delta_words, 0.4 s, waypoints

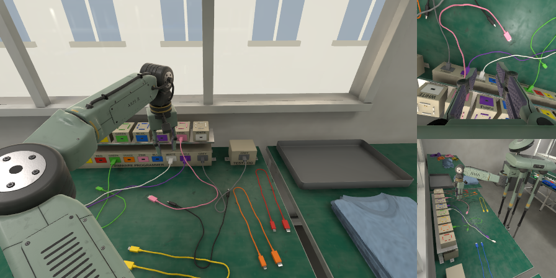R -148 386 553, -4 99 10, -94 0 -34, 40. Base. Camera 568, 0 54 84, 100 0 0

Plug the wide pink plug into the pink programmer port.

R left 32 down 64 near 68 tipaway 2 ccw 34 tipleft 1 B500500500
